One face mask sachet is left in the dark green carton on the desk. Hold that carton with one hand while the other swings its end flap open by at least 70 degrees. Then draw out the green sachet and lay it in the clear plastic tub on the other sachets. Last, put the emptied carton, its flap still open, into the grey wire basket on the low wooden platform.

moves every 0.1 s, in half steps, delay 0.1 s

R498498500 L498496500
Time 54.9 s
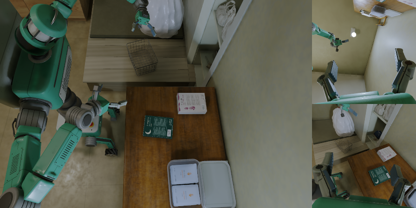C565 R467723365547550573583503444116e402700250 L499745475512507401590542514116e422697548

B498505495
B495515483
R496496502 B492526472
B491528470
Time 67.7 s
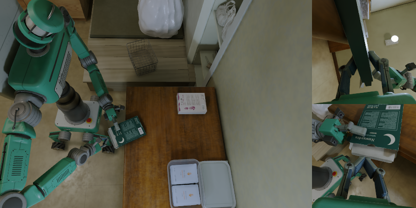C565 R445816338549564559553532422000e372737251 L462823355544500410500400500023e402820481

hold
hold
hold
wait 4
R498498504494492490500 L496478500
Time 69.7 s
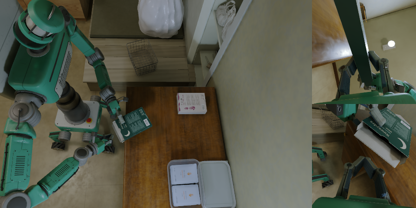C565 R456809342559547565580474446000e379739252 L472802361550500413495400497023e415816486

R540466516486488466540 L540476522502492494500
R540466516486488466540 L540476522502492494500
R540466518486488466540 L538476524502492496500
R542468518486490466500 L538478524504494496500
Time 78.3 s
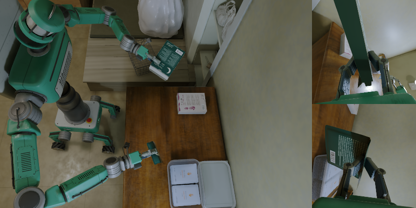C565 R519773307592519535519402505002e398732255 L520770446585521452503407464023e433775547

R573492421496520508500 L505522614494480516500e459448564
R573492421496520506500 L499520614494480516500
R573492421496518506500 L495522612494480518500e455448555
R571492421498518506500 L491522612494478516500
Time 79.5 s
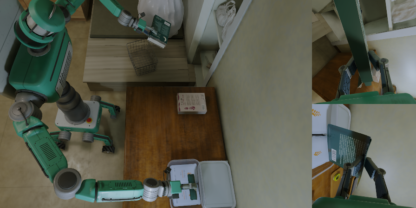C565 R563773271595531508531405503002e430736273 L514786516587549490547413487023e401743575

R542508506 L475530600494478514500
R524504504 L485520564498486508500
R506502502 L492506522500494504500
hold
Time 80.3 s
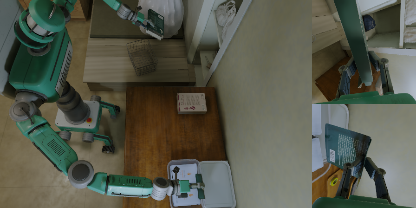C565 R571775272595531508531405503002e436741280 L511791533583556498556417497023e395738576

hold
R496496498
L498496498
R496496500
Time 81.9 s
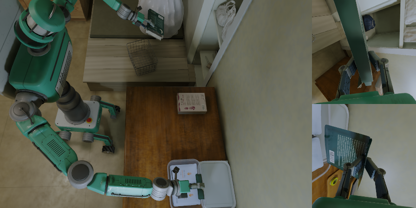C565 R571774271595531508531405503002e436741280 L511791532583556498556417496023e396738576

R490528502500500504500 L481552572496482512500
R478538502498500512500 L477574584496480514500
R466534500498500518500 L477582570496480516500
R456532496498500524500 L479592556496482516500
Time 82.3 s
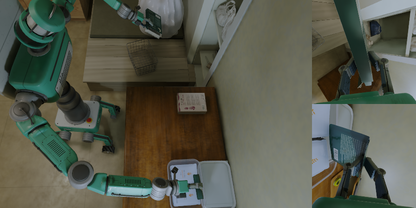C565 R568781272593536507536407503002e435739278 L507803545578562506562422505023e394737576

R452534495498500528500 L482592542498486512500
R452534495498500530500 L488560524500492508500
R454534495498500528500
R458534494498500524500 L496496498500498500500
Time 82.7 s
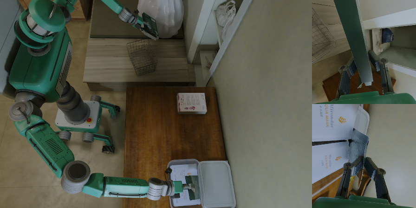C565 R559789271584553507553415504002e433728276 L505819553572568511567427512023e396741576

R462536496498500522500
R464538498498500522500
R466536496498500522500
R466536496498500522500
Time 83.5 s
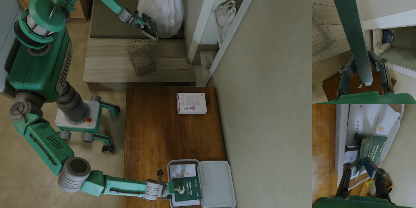C565 R546803270567574505574433506002e435723278 L505818553572568511567427512023e396741576

R498496498
hold
hold
hold
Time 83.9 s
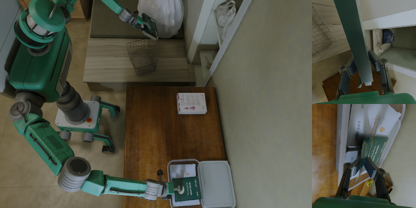C565 R546803270567574505574433506002e435723278 L505818553572568511567427512023e396741576

R498498498
hold
hold
hold
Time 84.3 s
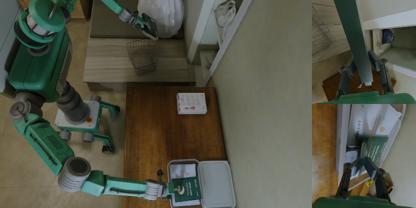C565 R546803270567574505574433506002e435724278 L505818553572568511567427512023e396741576

hold
R498494500500500500510 L494540510498496504500
L488586518498492510500e520546490
R498492502 L486612524498488512500e524560486
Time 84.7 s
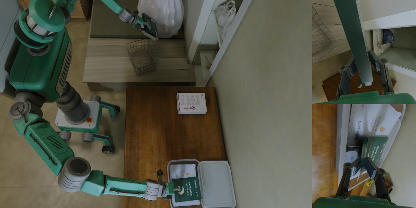C565 R546803269567574505574433506002e435724278 L504824554570570512569429514023e398745575

R498490502500500502533 L484610524498488512500e522560484
R492486500500500504500 L484606522498488510500
R486482498500500508500 L482606522498488510500
R478474498500502508500 L484606522498488510500
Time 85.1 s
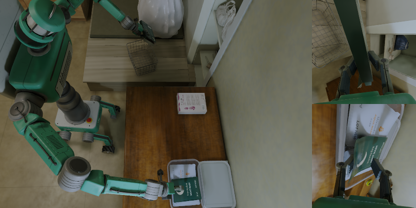C565 R546801270565576505575434506038e435721278 L501848559563576516573435521023e403757571

R474466496500500506500 L486606522498488512500
R462456496500500498500 L484606522498488512500e528568464
R454448495500500492522e452456469 L486598520498488510500
R448438497502500488500e442450467 L488560514
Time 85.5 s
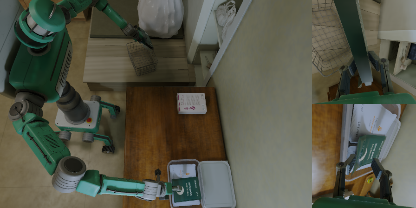C565 R540794269564576505576436506038e428711274 L499871564555581520576441528023e408770564

R446432497502500486500e440448471 L494520504500498502500
R446424497502500486500e438444477
R446418497502500488500
R448410497502500488500
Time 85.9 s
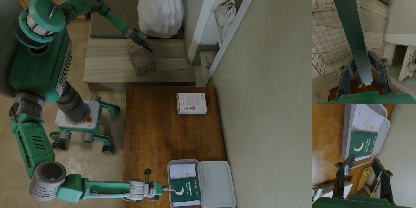C565 R529780268572570505569428505059e414699269 L498876565553582521576443530023e409772563

R448408497502500488500
R448406495502500488500
R448408495500498488500
R448408497500498488500
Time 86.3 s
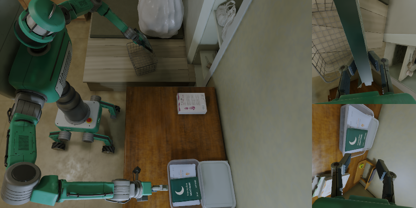C565 R518761267578563506563422504060e397689267 L498876565554582521576443530023e409772563

R452414497500500488500
R470442496
R488476498500500498500
hold
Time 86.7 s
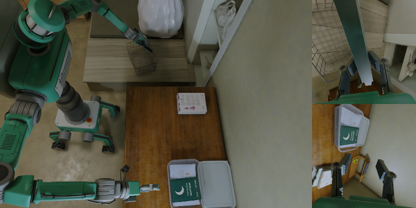C565 R510747267582557506557418505060e387684266 L498876565554582521576443530023e409772563

hold
hold
hold
R498500498e502510496 L498500500
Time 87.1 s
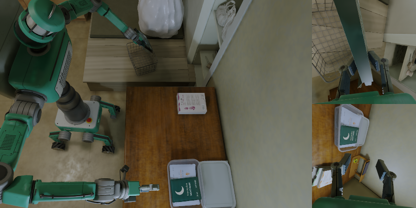C565 R510747267582558506557418505060e387684266 L498876565554582521576443530023e409772563

R498510498e502520496 L498508500e502514500
R498524500e502532498 L498522500e502528500
R498538500e504542500 L498538500e504542498
R498548500e506546500 L500550500e504550494
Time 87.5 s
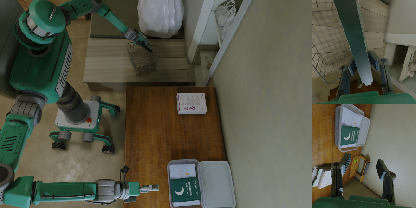C565 R510751267581558506557418505060e387690266 L498880565553582521576443530023e409777563

R498550500e508546500 L500550498e506552494
R498544500e506546500 L498544498e502548496
R498540500e504544500 L498538500e502544498
R498538500e504542500 L498538500e502542498
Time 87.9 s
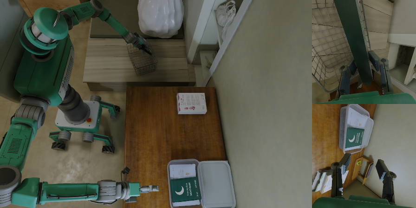C565 R511762267581558506557418505060e388700266 L498891565553582521576443530023e409787562

R498538500e504542500 L500536500e502542498
R498538500e502542500 L500536498e502542498
R496534500e502542500 L498536500e502540500
R496536500e502542500 L498538500e502542500
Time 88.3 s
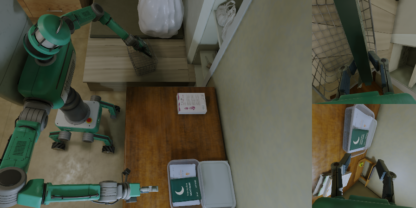C565 R511771267581558506557418505060e387708265 L498899565553582521576443530023e409795562

R498538500e504542500 L498538500e502542500
R498538500e504542500 L500536500e502542500
R498528500e500540500 L500526500e498536504
R498514500e500530500 L498514500e498524504
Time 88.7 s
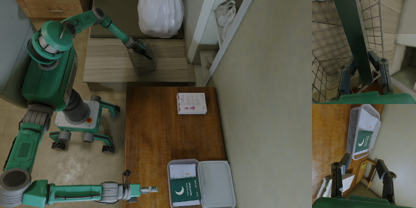C565 R511779267581558506557418505060e387717266 L498908565553582521576443530023e409804563

Re502514500
hold
hold
hold
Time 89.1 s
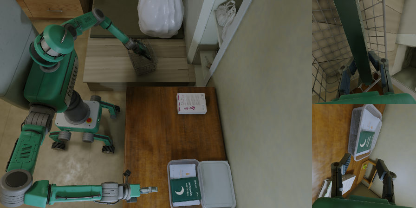C565 R511780267582558506557418505060e387718266 L498909565553582521576443530023e409805563

hold
L500512500
L500526500
L500534498
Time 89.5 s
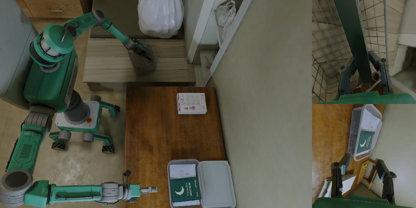C565 R511780267581558506557418505060e387718266 L498912565554582520576443530023e410807562

L500532500
L500532500
L500532500
L500532498
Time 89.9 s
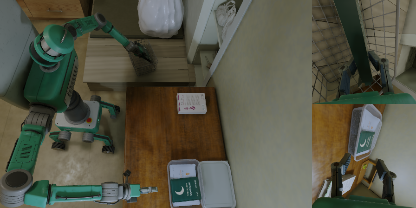C565 R511780267581558506557418505060e387718266 L498919565553582520576443530023e412812558

L500530500502498500519
L500518500
L500504498500500500500
hold
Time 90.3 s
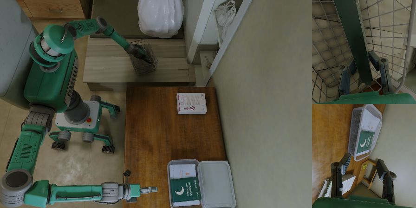C565 R511780267581558506557418505060e387718266 L498924565553582521576443530023e413815554

hold
hold
L498500500500500502524
L494508498498500506500
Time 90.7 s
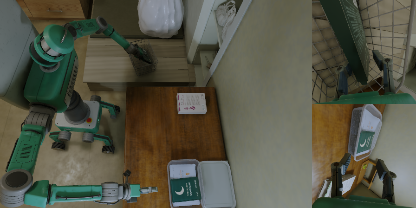C565 R511780267581558506557418505060e387718266 L498924565553582521577443530055e413815554

L488516496494500512500
L484520494494500516500
L486518494494500518500
L484520492492500518500
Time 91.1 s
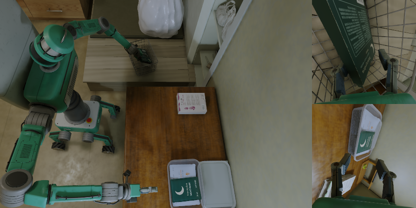C565 R511780267581558506557418505060e387718266 L496928564544588518582453532066e419814552

L486518496492500516500
L484520494494500516500
L486518494494500516500
L490510496
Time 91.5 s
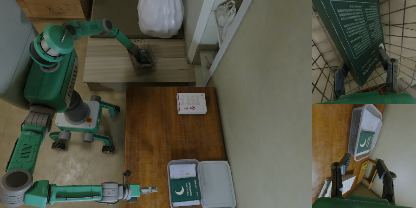C565 R511780267581558506557418505060e387718266 L493933563533593514587464534066e425814549

L496500496498500504500
hold
hold
hold
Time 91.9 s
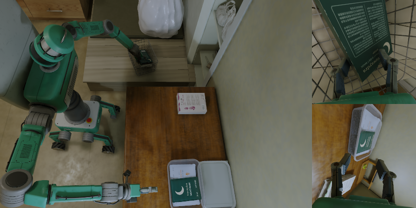C565 R511780267581558506557418505060e387718266 L493933563532594513588466534066e425814548

L500496500500498500534
hold
L500496500500500500500
hold
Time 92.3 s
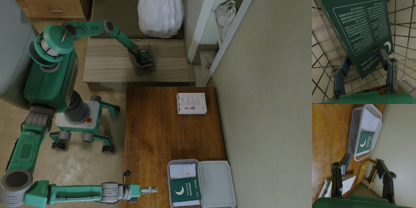C565 R511780267581558506557418505060e387718266 L493933563532594513587466534077e426814548

hold
hold
hold
L500476500
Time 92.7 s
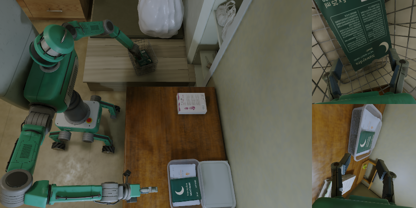C565 R511780267581558506557418505060e387718266 L493933563532594513588466534100e426814548

L502448500
L504422502500500498500
L500414500502500494500e467442556
L494406498504500488500
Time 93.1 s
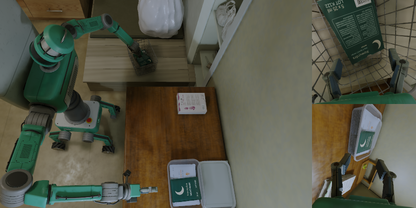C565 R511780267581558506557418505060e387718266 L493920563533593514587464534100e422803558

L488400496508500480500
L484392494510500472500
L482390492512500468500
L482388492512500468500
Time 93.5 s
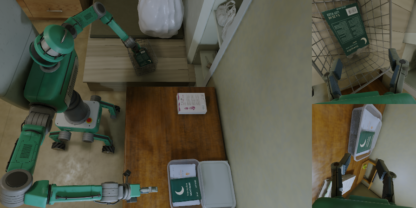C565 R511780267582558506557418505060e387718266 L490899562549585520579447531100e408791569

L482388492512500468500
L486418494510500476500
L494462496
R498498500
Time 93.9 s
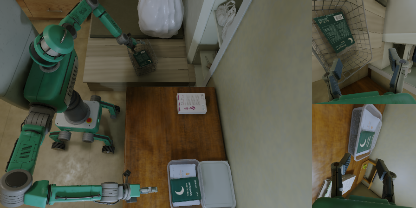C565 R510780267582558506557418505060e387718266 L488882561562574525569433527100e400782574

L500500500
hold
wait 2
L498500502
hold
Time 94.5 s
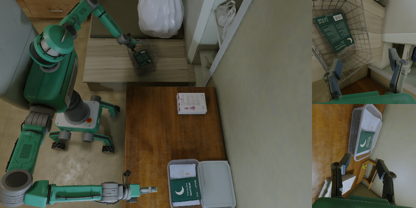C565 R510780267581558506557418505060e387718266 L488883561562574525569433527100e400783574

hold
hold
hold
hold
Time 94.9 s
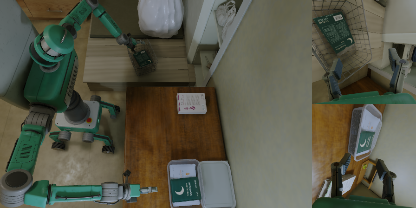C565 R510780267581558506557418505060e387718266 L488883561562574525569433527100e400783574

hold
hold
hold
hold
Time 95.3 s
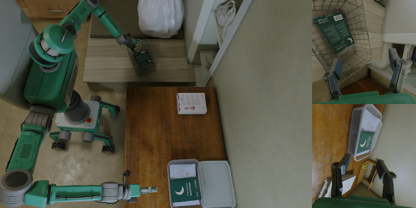C565 R510780267581558506557418505060e387718266 L488883561562574525569433527100e400783574

done
